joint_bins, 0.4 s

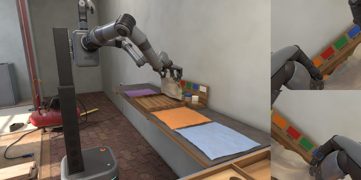R joints 84 90 -118 106 5 -19 105, 629 -355 984, 25 -1 -97, 97 6 25, 0, tips 19 41 122, 24 56 123, 6 48 125, -14 43 56. L joints 93 11 -103 78 38 -63 107, 630 -183 987, 26 -2 -96, -96 8 -26, 0, tips 17 -32 123, 23 -47 124, 6 -45 123, -14 -43 56. Torso joints 711. Base. Camera -104 -1340 1218, 37 90 -25, 92 -39 -1

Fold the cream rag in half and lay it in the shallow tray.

112 123 141 115 114 135 138 0 128 128 128 128 128 128 128 128 128 128 128 128 124 122 126 115 127 134 126 0 128 128 128 128 128 128 128 128 128 128 128 128 128 128 128 128
